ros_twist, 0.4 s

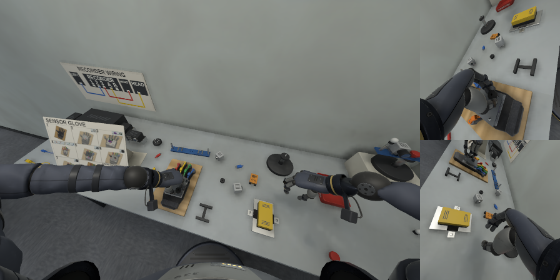R 340 -329 143, 0 0 -100, 64 77 -1, 30, tips 15 24 125, 24 70 125, 7 70 125, -10 40 66, -21 39 60. L 379 141 87, 0 0 -100, -52 85 0, 18, tips 15 -30 124, 24 -62 125, 6 -63 125, -10 -43 56, -22 -42 51. Base. Head 0 48. Camera 129 0 690, 67 0 -74, 0 -100 0

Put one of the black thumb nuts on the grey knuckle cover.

right_twist: {linear: {x: 0.000, y: 0.000, z: 0.000}, angular: {x: 0.00, y: 0.00, z: 0.00}}
right_gripper: {position: 0.030}
right_thumb: {thumb_x: 0.000, thumb_y: 0.000, thumb_z: 0.000}
right_index: {index_x: 0.000, index_y: 0.000, index_z: 0.000}
right_middle: {middle_x: 0.000, middle_y: 0.000, middle_z: 0.000}
right_ring: {ring_x: 0.000, ring_y: 0.000, ring_z: 0.000}
right_little: {little_x: 0.000, little_y: 0.000, little_z: 0.000}
left_twist: {linear: {x: 0.001, y: -0.001, z: -0.020}, angular: {x: 0.00, y: 0.00, z: 0.00}}
left_gripper: {position: 0.003}
left_thumb: {thumb_x: 0.000, thumb_y: 0.000, thumb_z: 0.000}
left_index: {index_x: 0.000, index_y: 0.000, index_z: 0.000}
left_middle: {middle_x: 0.000, middle_y: 0.000, middle_z: 0.000}
left_ring: {ring_x: 0.000, ring_y: 0.000, ring_z: 0.000}
left_little: {little_x: 0.000, little_y: 0.000, little_z: 0.000}
cmd_vel: {linear: {x: 0.000, y: 0.000}, angular: {z: 0.000}}
head: {pan: 0.00, tilt: 0.00}
